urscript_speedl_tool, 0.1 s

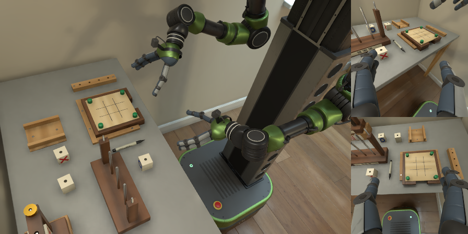R -30 628 712, -61 71 -36, -50 0 86, 126, tips 0 -75 145, 12 74 147, -12 74 147. L 120 710 568, -91 38 19, 21 0 98, 126, tips 0 75 145, 12 -74 147, -12 -74 147. Base. Camera 1619, 9 75 65, 99 -11 0

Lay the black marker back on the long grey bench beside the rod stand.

halt
